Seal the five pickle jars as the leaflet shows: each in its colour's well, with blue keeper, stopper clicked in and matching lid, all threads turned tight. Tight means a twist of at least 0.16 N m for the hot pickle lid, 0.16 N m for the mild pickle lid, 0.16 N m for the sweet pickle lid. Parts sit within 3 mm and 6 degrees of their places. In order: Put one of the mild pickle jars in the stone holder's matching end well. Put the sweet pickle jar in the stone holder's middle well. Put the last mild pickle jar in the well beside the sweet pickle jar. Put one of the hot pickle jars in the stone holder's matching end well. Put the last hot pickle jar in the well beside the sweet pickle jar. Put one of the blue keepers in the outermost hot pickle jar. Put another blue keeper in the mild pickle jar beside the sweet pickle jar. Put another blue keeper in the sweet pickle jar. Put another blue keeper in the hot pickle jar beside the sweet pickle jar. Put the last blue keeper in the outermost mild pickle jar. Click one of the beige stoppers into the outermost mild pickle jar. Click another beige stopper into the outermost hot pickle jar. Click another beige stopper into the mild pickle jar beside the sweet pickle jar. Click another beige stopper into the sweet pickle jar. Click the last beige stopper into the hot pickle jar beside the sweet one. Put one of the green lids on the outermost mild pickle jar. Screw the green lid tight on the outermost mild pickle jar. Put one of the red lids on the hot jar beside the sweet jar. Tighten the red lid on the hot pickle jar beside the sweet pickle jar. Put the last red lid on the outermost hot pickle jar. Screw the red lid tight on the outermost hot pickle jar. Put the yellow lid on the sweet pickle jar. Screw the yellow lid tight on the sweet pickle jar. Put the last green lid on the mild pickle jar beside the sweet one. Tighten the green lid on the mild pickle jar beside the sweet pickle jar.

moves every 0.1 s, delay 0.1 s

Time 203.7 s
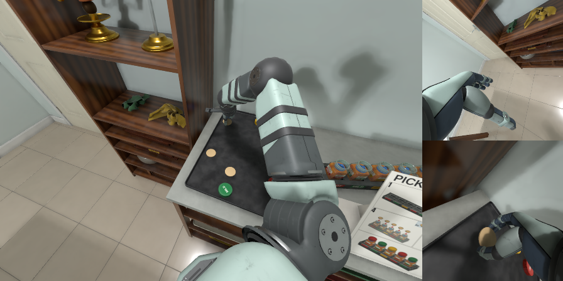C549 R523639408500600500533500595042t513512604i520566605m505567605r492534550e534544335 L405579259500600501563500422081t513510603i518411604m503411605r489410602e405527176 E461549

R512479477499518499500
R511479477499518500500
R512479478500518500500
R512479478500518499500
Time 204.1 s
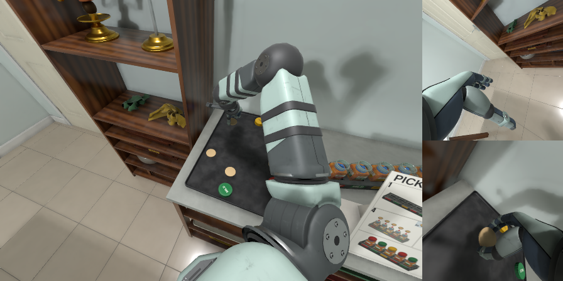C549 R527631399500600500556500583042t513512604i520566605m505567605r492535549e535536331 L405579259500600500563500422081t513510603i518411604m503411605r489410602e405527176 E461549

R512479478500518499500
R512479477500518500500
R512479477499518500500
R512479478499518500500
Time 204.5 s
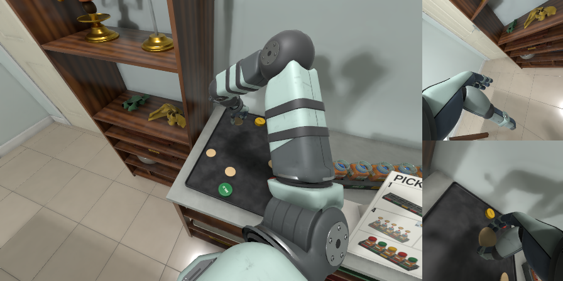C549 R532622390500600501576500565042t513512604i520566605m505567605r492535549e536530327 L405579259500600500563500422081t513510603i518411604m503411605r489410602e405527176 E461549

R510482481500516500500
R508486484500512500500
R506491489500507499500
R503495495499503499500
